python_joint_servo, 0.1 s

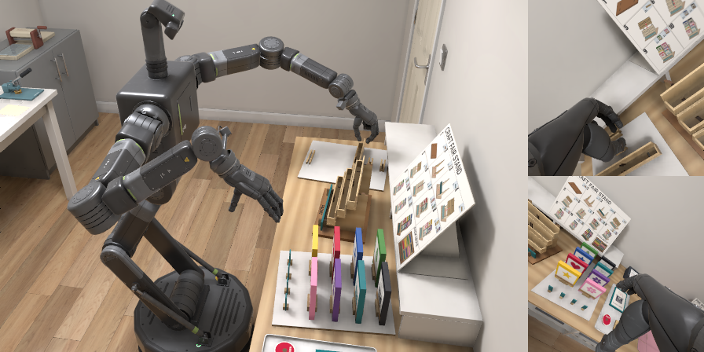R joints -19 86 46 118 83 -82 24, 376 -429 361, 0 0 -100, 100 1 0, 96, tips 15 -12 123, 21 106 124, 4 106 125, -13 107 122, -28 104 102. L joints 96 36 -111 64 85 -42 28, 663 260 192, 0 1 -100, -99 13 0, 16, tips 15 -32 124, 23 -63 125, 7 -63 125, -10 -40 66, -21 -39 60. Torso joints 375. Base. Camera 563 -1367 1128, -14 81 -57, 99 16 -1
right.servo_j([-0.333, 1.495, 0.810, 2.051, 1.457, -1.434, 0.424])
right.gripper.move(0.096)
right.move_thumb(0.015, -0.012, 0.123)
right.move_index(0.021, 0.106, 0.124)
right.move_middle(0.004, 0.106, 0.125)
right.move_ring(-0.013, 0.107, 0.122)
right.move_little(-0.028, 0.104, 0.102)
left.servo_j([1.667, 0.626, -1.932, 1.119, 1.477, -0.736, 0.488])
left.gripper.move(0.016)
left.move_thumb(0.015, -0.032, 0.124)
left.move_index(0.023, -0.063, 0.125)
left.move_middle(0.007, -0.063, 0.125)
left.move_ring(-0.010, -0.040, 0.066)
left.move_little(-0.021, -0.039, 0.060)
torso.move(0.375)
base.move(0.000, 0.000, 0.000)

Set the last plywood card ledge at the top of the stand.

right.servo_j([-0.333, 1.497, 0.811, 2.050, 1.459, -1.435, 0.424])
left.servo_j([1.597, 0.684, -1.879, 1.023, 1.558, -0.704, 0.291])
